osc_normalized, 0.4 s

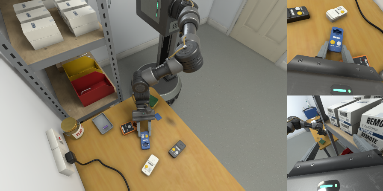R 478 -6 369, 46 85 -27, 88 -47 1, 110. L 589 611 16, 37 67 -65, 88 -48 1, 41. Camera 765 848 772, -33 -47 -82, -83 56 1

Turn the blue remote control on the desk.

[0.000, 0.000, 0.000, 0.000, 0.000, 0.000, -1.00, 0.003, 0.004, 0.039, 0.000, 0.001, -0.047, 0.43]
